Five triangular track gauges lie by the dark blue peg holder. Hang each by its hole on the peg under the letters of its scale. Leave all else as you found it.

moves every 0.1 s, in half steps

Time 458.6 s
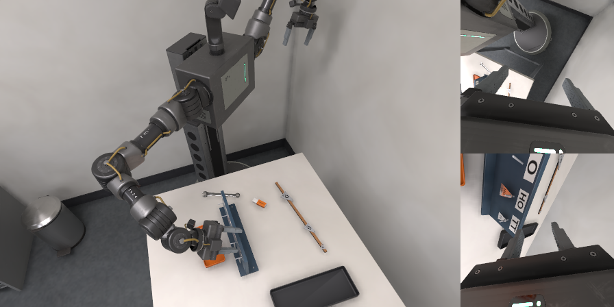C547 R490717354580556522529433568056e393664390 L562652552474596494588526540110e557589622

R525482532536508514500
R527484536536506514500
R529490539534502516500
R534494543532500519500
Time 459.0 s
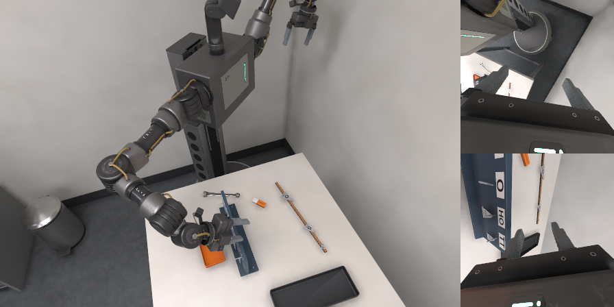C547 R496714362574558534540422548056e398663386 L562652552474596493588526540110e557589622

R537498548532498522500
R538504553530494523500
R541508555529492525500
R544514558523492528500
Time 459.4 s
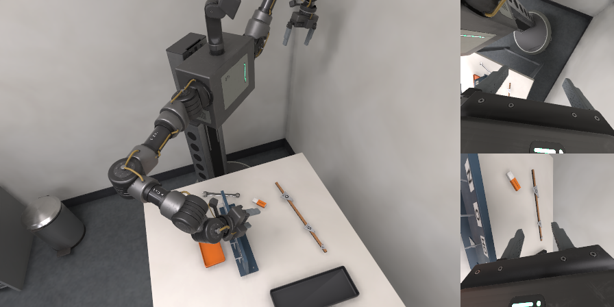C547 R504715374561561550553421532056e410661381 L562652552474596494588526540110e557589622

R544520561519490529500e574486474
R544526564517486532500e587484472
R546532562515486533500e597488476
R546536562510486534500
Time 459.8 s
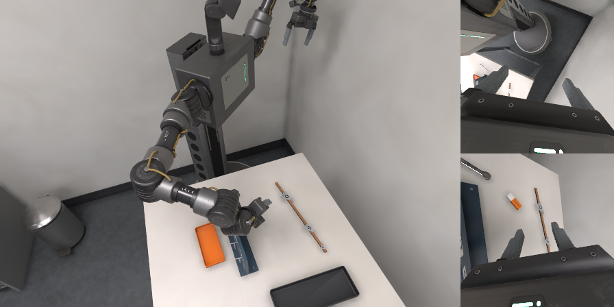C547 R514721387540567562568433529056e428659376 L562652552474596493588527540110e557589622

R546538562505486535500
R543540560501486537500
R541542558498486537500
R541544558497488535500
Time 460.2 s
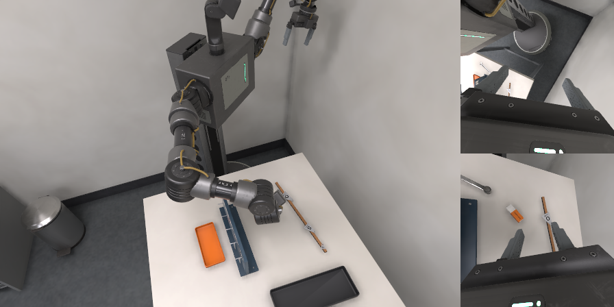C547 R523730400514574566580453537056e452658374 L562652552474596494588526540110e557589622

R543546557494488536500
R540548554490488534500e627500529
R540548551487488534500e627500540 Le500500500
R540548551487490534500
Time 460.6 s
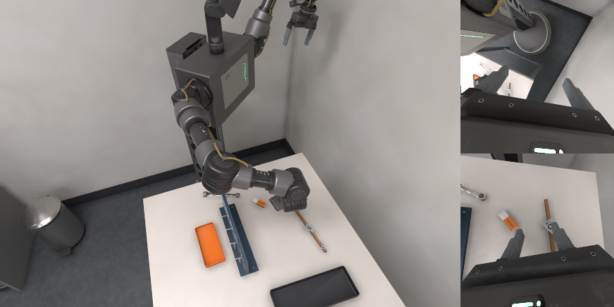C547 R532741412488579560586478546056e480659380 L562652552474596494588526540110e558588622

R537546548485490533500
R532538541487492529500
R526534533489494523500e594510561
R515520519493496513500e555498541
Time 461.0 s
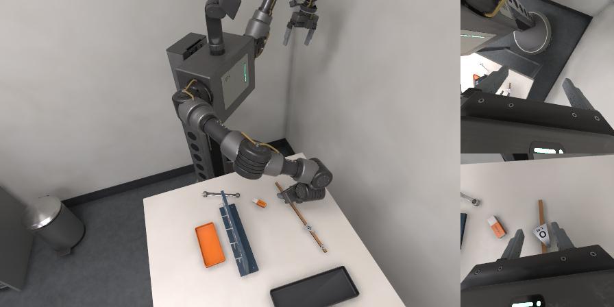C547 R538748420470579553586498551056e504662394 L562652552474596494588526540110e557589622

R506506505496498504500e520500516
Re504500501
hold
hold
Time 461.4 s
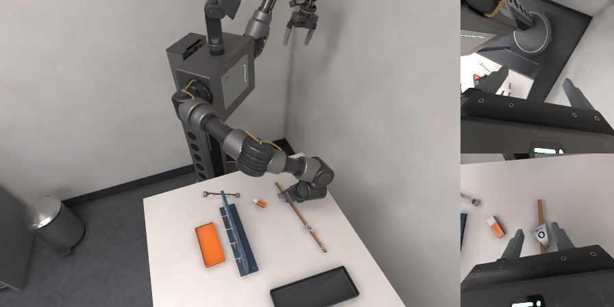C547 R539749420468580551585500552056e506662396 L562652551474596494588526540110e557589622

hold
hold
hold
hold
R492516506501500499494
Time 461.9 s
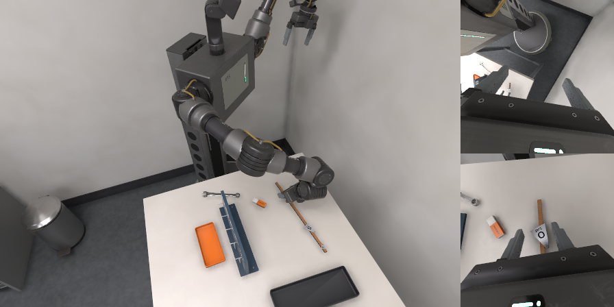C547 R539749420468580551585500552056e506662396 L562652552474596493588527540110e557589622

R489532512501502499500
R490536510500502500500
R497530503
R500520500
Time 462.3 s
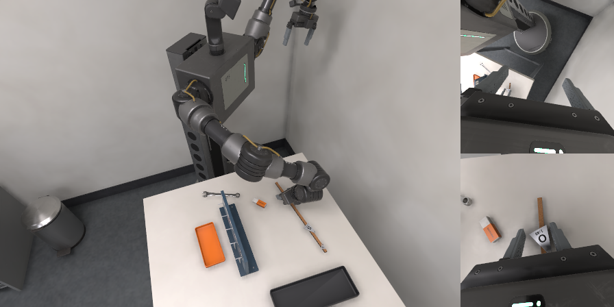C547 R537755422469580552586500551050e505667395 L562652551474596493588527540110e557589622

R500508500
hold
R500500500500500500483
R500500500
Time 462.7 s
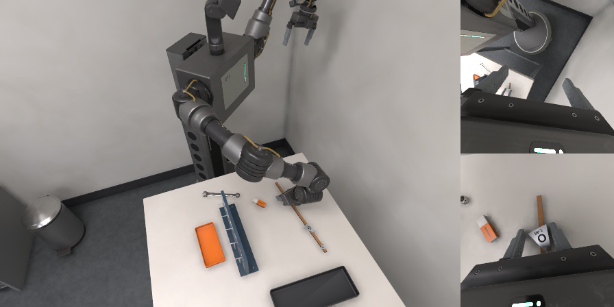C547 R537757422469580552586500551050e505668395 L562652552474596493588527540110e557589622

hold
hold
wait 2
R500498500500500500494
R500484500
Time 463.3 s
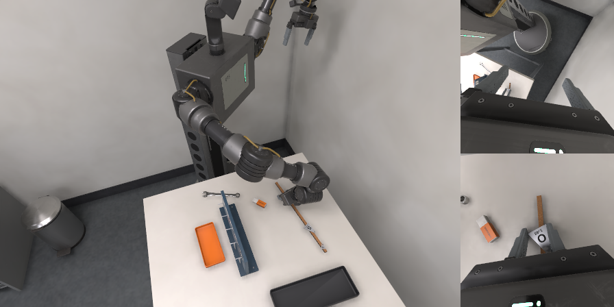C547 R537757422469580552586500551037e505668395 L562652552474596493588527540110e557589622

R500468500
R500458500
R499460501
R499474501
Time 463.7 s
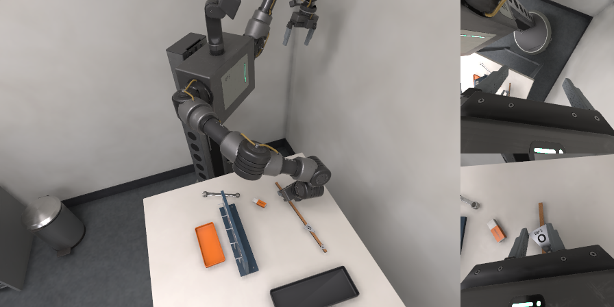C547 R537748422469580552586500551037e503663394 L562652552474596493588527540110e557589622

hold
R500500500
hold
R497498497500500497500
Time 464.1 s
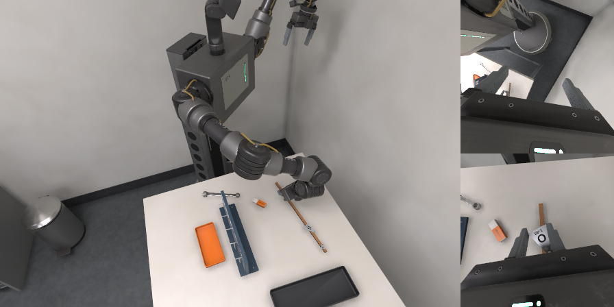C547 R537748422469580552586500551037e503662394 L562652552474596494588527540110e557589622

R483484484502498489500
R466470466508496480500
R452458452510496471500e395468442
R446452446512496467500
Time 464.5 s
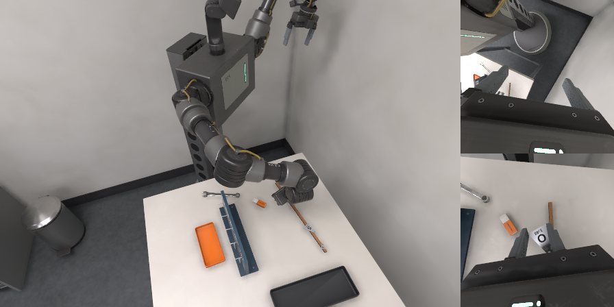C547 R531743416479581555583486553037e489658385 L562652552474596493588527540110e557589622

R442450445512496464500
R440450444510496463500
R442454445509494464500
R442456445506494464500
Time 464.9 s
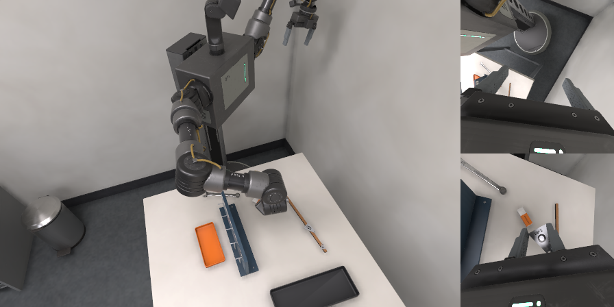C547 R518732404499580560574460554037e461654376 L562652552474596493588527540110e557589622

R442460445506496464500
R440462447505498463500
R442466448502498463500e395498506
R442470451499496463500
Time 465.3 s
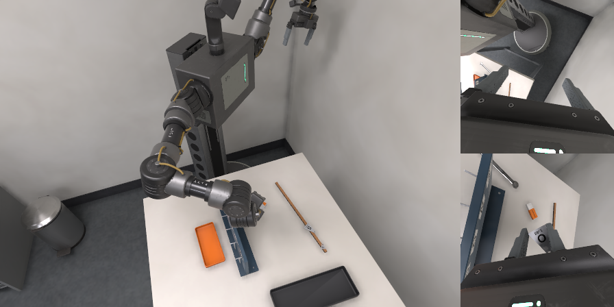C547 R504723390522575563556438554037e436653375 L562652551474596493588527540110e557589622

R442474451496496463500
R443480452495496465500
R445486454492496465500
R445492456489496465500
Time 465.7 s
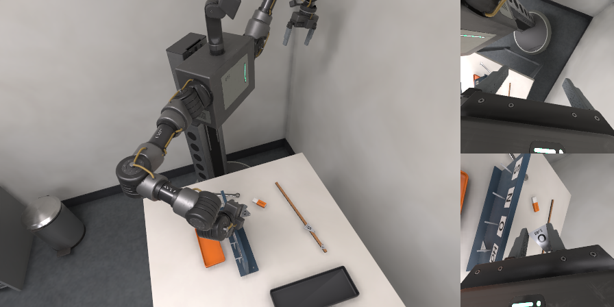C547 R492719380540569560536428559037e418656378 L562652552474596493588527540110e557589622

R446500461485496467500
R448506465483494468500
R450514469481494468500
R454522473478492471500
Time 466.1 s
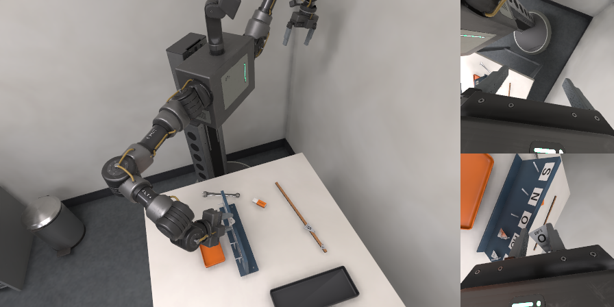C547 R482721373553565554518429568037e404661383 L562652552474596493588527540110e557589622

R457532479475490474500
R461538483475490477500
R464544488474488478500
R466550493471486481500
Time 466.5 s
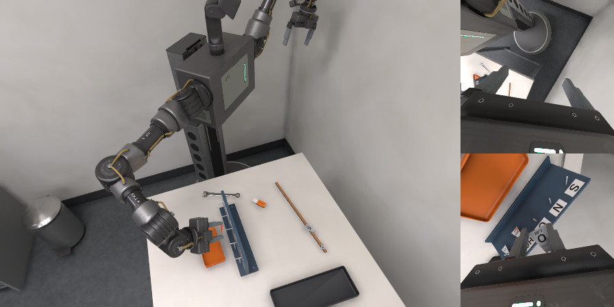C547 R472730369561564546497444583037e395665388 L562652552474596493588527540110e557589622

R470554497471484484500e477520519
R475558501470484485500e477518519
R482562505470482488500
R489562509473484491500
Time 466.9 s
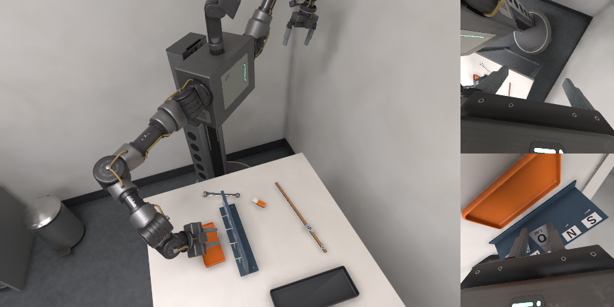C547 R468741369563567540482462591037e391668391 L562652552474596494588526540110e557589622

R512544511481490494500e500492497
R530528512491496497500
R534514513
R529504508
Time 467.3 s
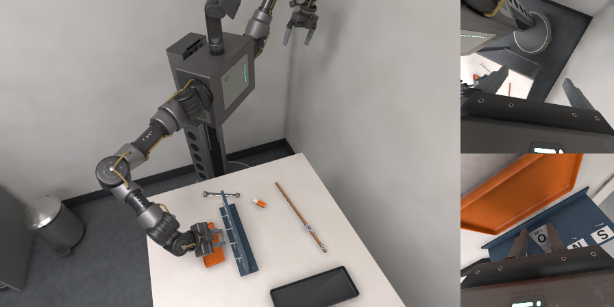C547 R473749372563568538477470593037e393667390 L562652552474596493588527540110e557589622

R516502504
hold
hold
hold
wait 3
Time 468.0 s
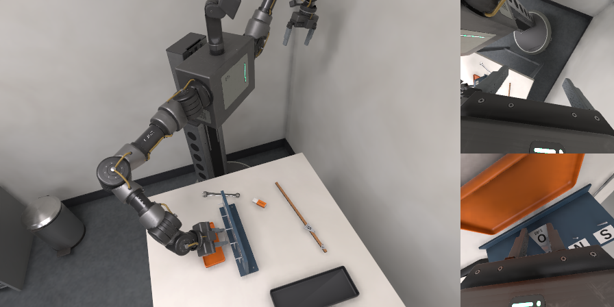C547 R474749372563568538477470593037e394667389 L562652552474596493588527540110e557589622

R501498501499498499500
hold
R506500503
R510502504
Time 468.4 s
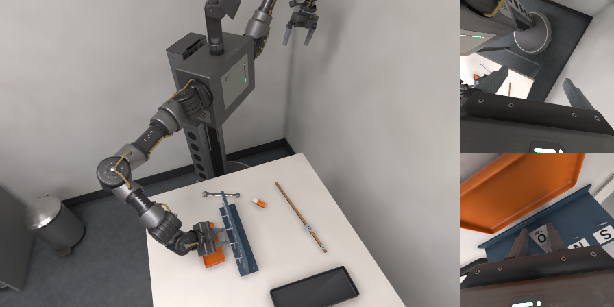C547 R475749373563568538476471593037e394667389 L562652552474596493588526540110e557589622

R513502504
R514502505
R514502505
R511502502
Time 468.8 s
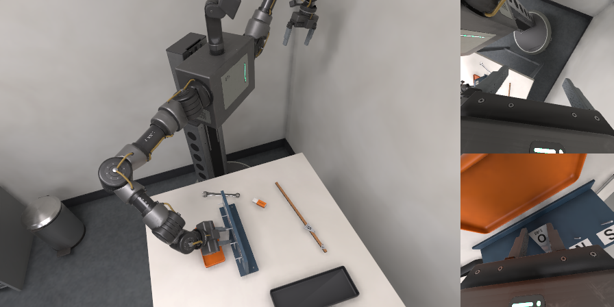C547 R478749374563568538476471593037e395667388 L562652552474596493588527540110e557589622

R507502501
hold
hold
hold
R499498501500500500510
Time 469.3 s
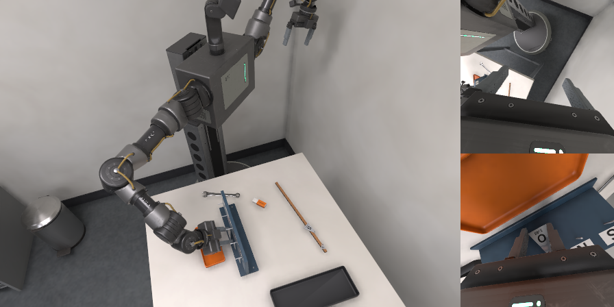C547 R479750374563568538476471593037e396666388 L562652552474596493588527540110e557589622

hold
R500500500
hold
R491498497
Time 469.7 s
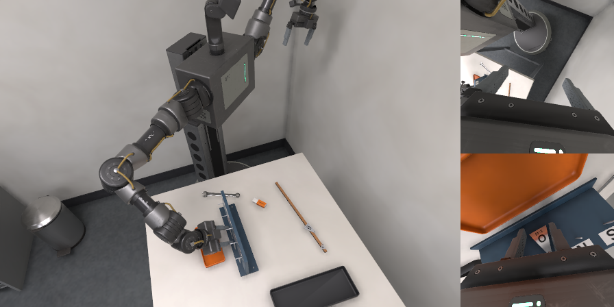C547 R479750374563568538476471593047e396666388 L562652552474596493588527540110e557589622

R476496494
R463494490
R457494487
R466496490
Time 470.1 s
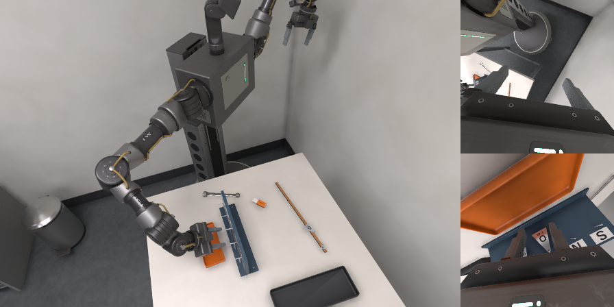C547 R471748372563568538476471593047e392667390 L562652552474596493588527540110e557589622

hold
R497500500
hold
hold
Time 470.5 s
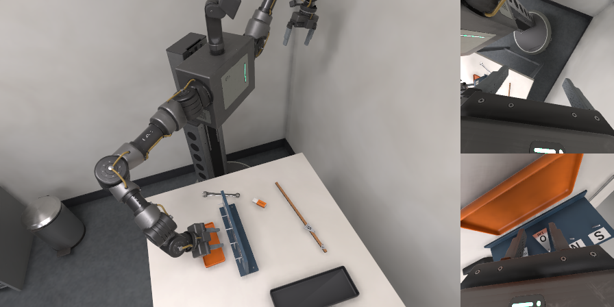C547 R470748371563568538476471593047e392667391 L562652552474596493588527540110e557589622

hold
hold
hold
hold
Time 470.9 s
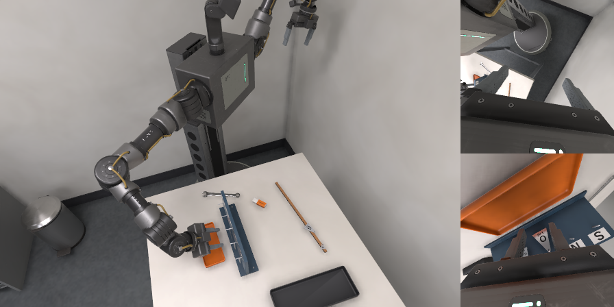C547 R470748371563568538476471593047e392667391 L562652552474596493588527540110e557589622

hold
hold
R504476487507506496500
R509450473515514492500
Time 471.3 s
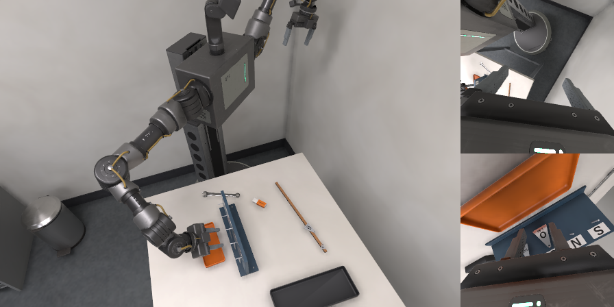C547 R470746370564567538477469592047e391667391 L562652552474596493588527540110e557589622

R514432464522518491500
R520424461527520489500
R526422461529522492500
R530424462530522495500
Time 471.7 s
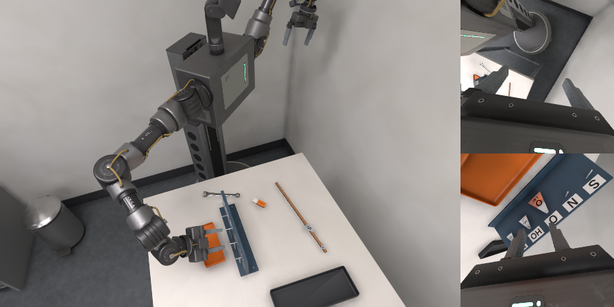C547 R474731362574555539489453588047e392666390 L562652552474596493588526540110e557589622

R537430466531520499500
R544438470533520503500
R554448477531518510500
R562458484529516516500
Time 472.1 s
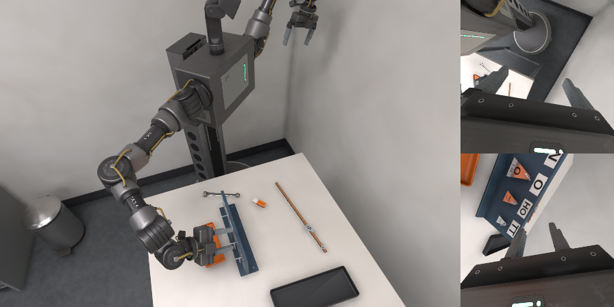C547 R485716355578548540505432573047e398664387 L562652552474596493588526540110e557589622

R568472492523514522500
R571488501521512528500
R574498509518510531500
R574510515514510532500
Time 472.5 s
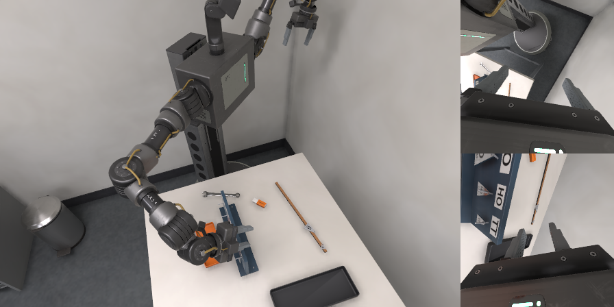C547 R499714356572556541523425562047e410660381 L562652552474596493588526540110e557589622

R573520519510508534500
R571524523507506537500
R570528525504506537500
R569534526501506537500e596480486
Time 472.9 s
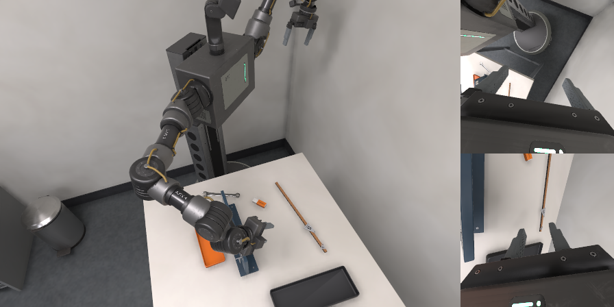C547 R516720361555573541548432556047e428656376 L562652552474596494588526540110e557589622

R567538528501506537500e603478490
R567538530498506537500
R565542531497506538500
R562544531495508537500
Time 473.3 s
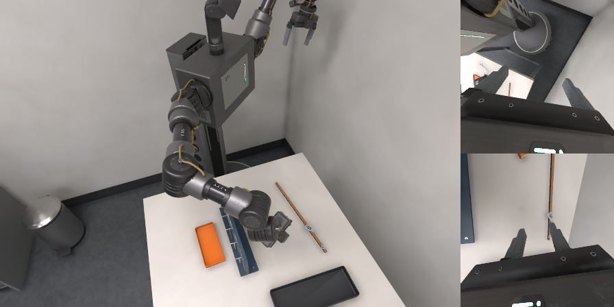C547 R529728367537584539566447554047e452652375 L562652552474596494588526540110e557589622

R562546533494508536500
R562546533494506536500
R560546532493506537500
R561546535491506536500
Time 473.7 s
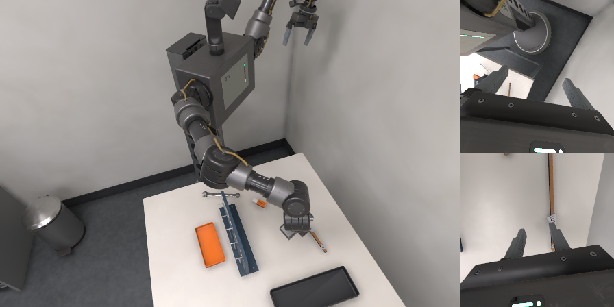C547 R542738374514593534580469552047e480653381 L562652551474596494588526540110e557589622

R559548536491506536500
R555548532490506534500e653538597
R549544530490506531500e642548612
R540532524491506524500e606548600
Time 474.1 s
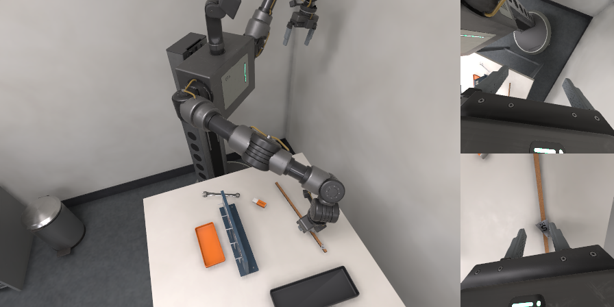C547 R553748381491596528587494549047e511661401 L562652552474596494588526540110e557589622

R526516513493502513500
R509504503
hold
hold
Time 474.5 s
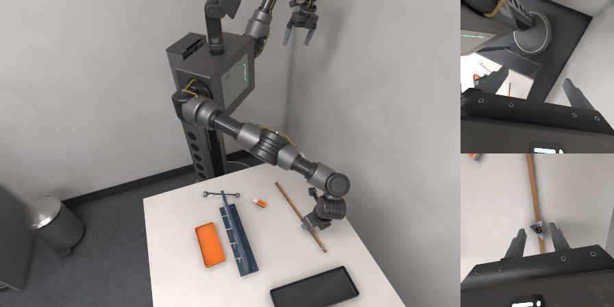C547 R557750382486596525588500548047e519665409 L561652551474596494588526540110e557589622

hold
hold
hold
hold
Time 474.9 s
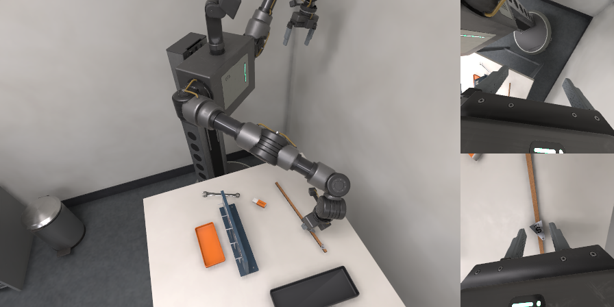C547 R557750383486596525588500548047e518665409 L562652552474596493588527540110e557589622

hold
hold
R493516504500502500496
R486532509
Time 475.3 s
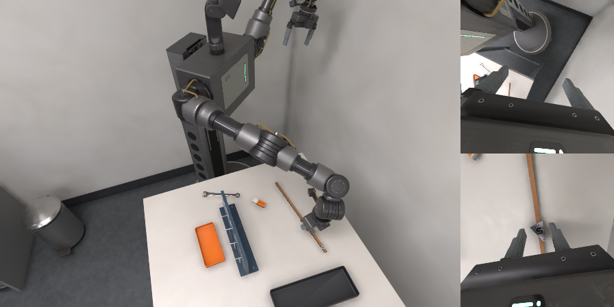C547 R556752383486596525588500547043e518666408 L562652552474596493588527540110e557589622

R489538506501502501500
R496532502
R500520503
R500506500
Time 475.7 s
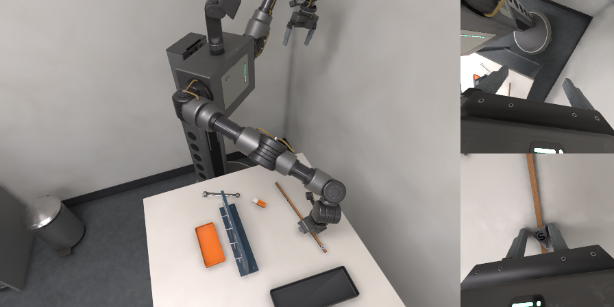C547 R555758384486596526588500547043e517670408 L562652551474596493588527540110e557589622

hold
R500500500500500500483
hold
hold
R500500500
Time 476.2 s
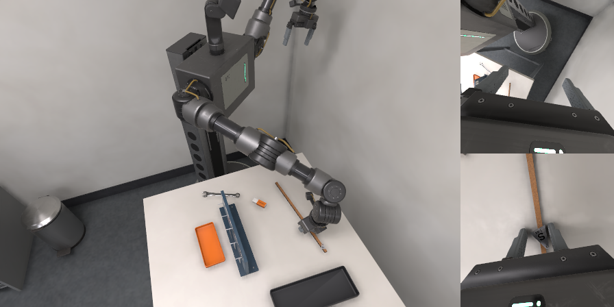C547 R555758384486596526588500547043e518671408 L562652552474596493588527540110e557589622

hold
hold
hold
hold
R500498500500500500494
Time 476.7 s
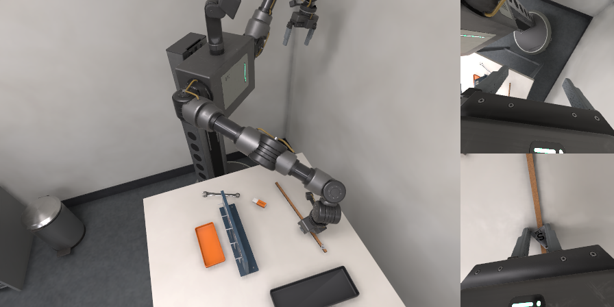C547 R555758384486596526588500547030e518671408 L562652552474596493588527540110e557589622

R500484500
R500468500
R500458500
R499460501
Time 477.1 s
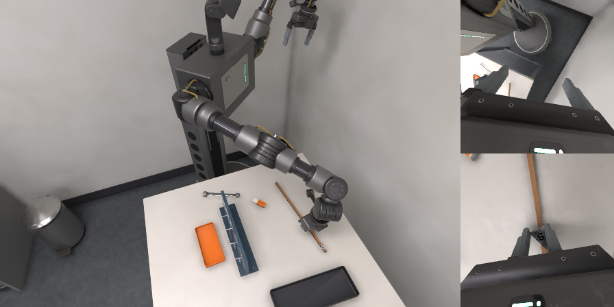C547 R555753384486596526588500547030e517666407 L562652552474596494588527540110e557589622

R499474501
hold
hold
hold
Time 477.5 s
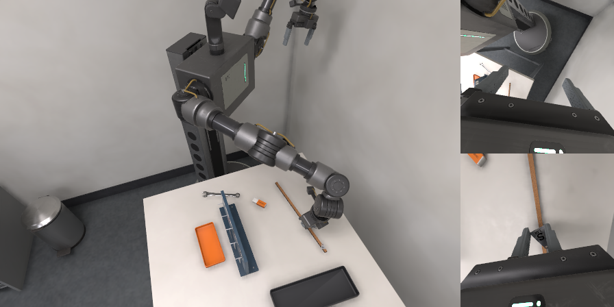C547 R555749384486596526588500547030e517664406 L562652552474596493588527540110e557589622

R491482475498498493500
R481460450495494487500
R474442431494492483500
R469438422495492482500e440446449
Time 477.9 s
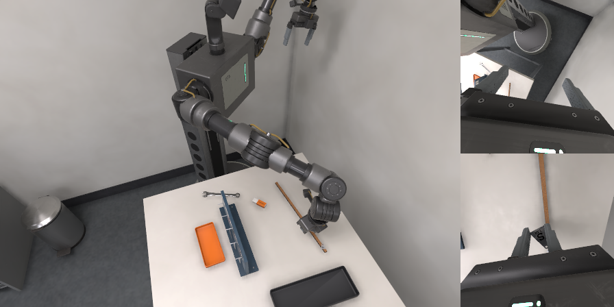C547 R552742375492597523586495550030e509657399 L562652552474596493588527540110e557589622

R468434418494492480500
R468436420494492480500
R468436423492490479500
R465436423492490479500
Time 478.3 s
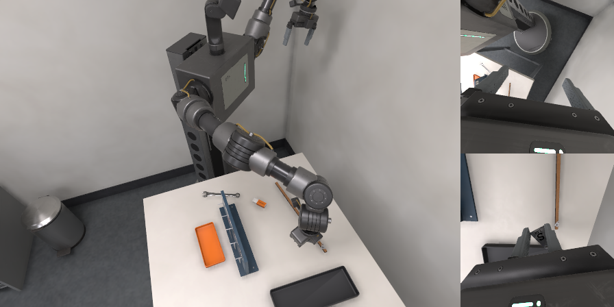C547 R545728357506598518581485556030e496647390 L562652552474596493588527540110e557589622

R461436422491488478500
R458436422491488478500
R454436426491488475500
R451436429492486473500e437482476
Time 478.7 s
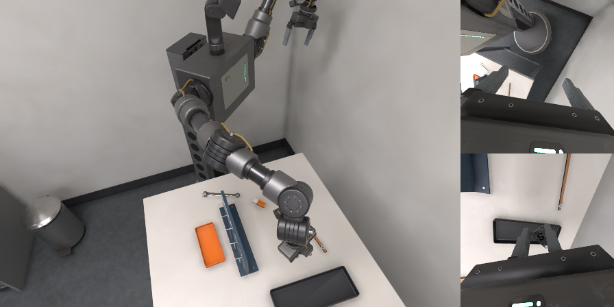C547 R536714341522597513572475564030e482640384 L562652552474596493588527540110e557589622

R447440434491484472500e433486478
R443442438489484471500e424488478
R438450450491482469500e412492477
R434456462491482469500e405500479
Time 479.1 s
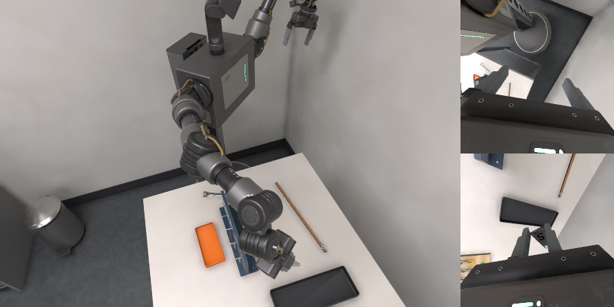C547 R526703329539592510559467573030e466637380 L562652552474596493588527540110e557589622

R431466477489482468500
R430476492491482469500
R427490511492480471500
R426500526492480471500
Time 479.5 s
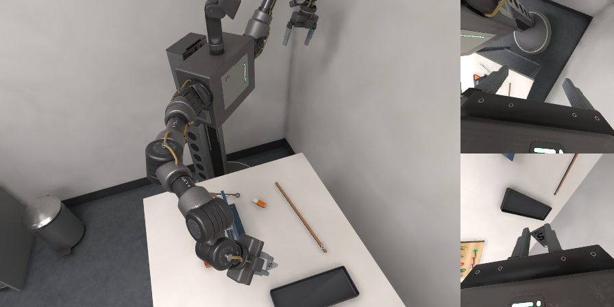C547 R509697326559580511537461584030e440640377 L562652551474596493588527540110e557589622

R424512543492480471500
R424522558492480471500
R429532567494480475500
R434538576496482477500
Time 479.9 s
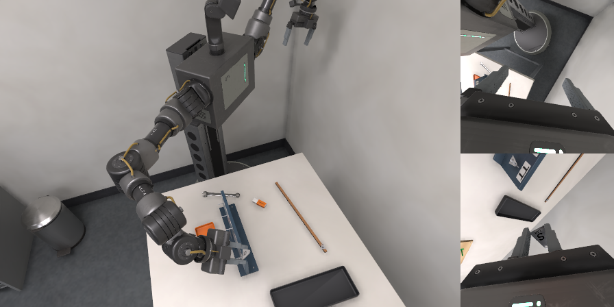C547 R495700335571568515519461590030e410655381 L562652551474596493588527540110e557589622

R442542580497484480500
R445546582498486482500
R447548582498486484500
R449550584500488486500
